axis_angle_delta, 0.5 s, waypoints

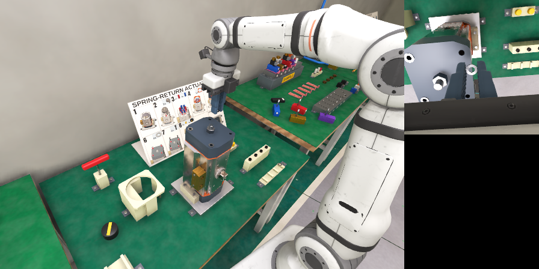R 504 10 1070, 0 0 -100, 18 -98 0, 15. Base. Camera 59 390 1451, 61 -46 -65, -54 -84 8

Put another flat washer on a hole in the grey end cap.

position: 0.8 1.7 -0.9; rotation: 0.87 -0.48 0.02 0.3; gripper: 0.9
